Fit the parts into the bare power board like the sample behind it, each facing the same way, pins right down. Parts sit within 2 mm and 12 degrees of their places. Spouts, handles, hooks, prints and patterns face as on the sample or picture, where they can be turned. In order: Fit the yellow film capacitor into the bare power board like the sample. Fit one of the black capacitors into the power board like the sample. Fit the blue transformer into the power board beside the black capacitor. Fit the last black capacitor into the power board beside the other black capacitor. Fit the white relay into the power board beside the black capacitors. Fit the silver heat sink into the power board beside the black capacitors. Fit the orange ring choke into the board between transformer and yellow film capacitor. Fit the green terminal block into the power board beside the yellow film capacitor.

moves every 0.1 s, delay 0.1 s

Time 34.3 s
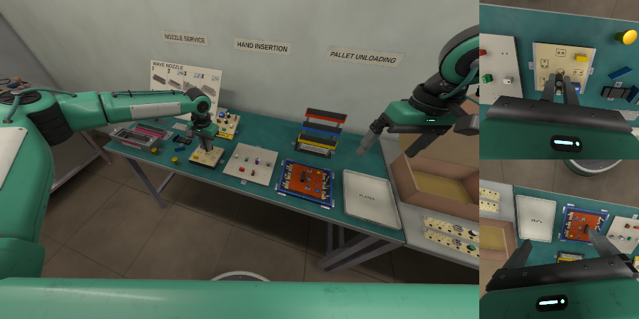C548 R587577322499600500400499502110e655545262 L463630378500600499407500538016e391553324

hold
hold
hold
L500501499
L500504500500501500500
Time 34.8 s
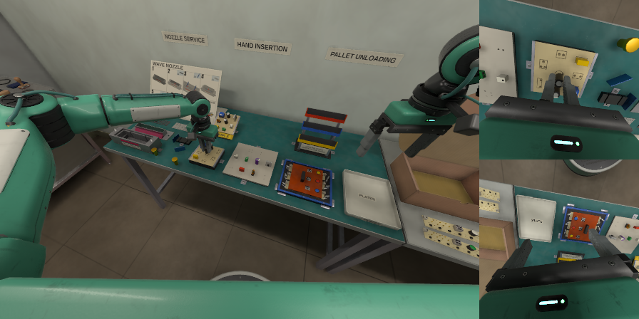C548 R587577322499600500400499502110e655545262 L463631378500600499406500534016e391554324

L500505500
L500505499
L499504499
L499504499
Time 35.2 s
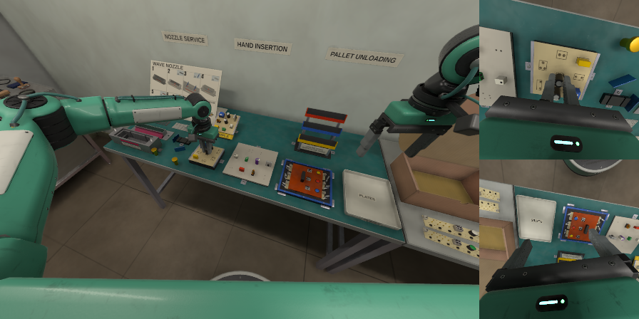C548 R587577322499600500400499502110e655545262 L463633378499600499406500535016e392555324

L499506499
L500506499
L500506499
hold
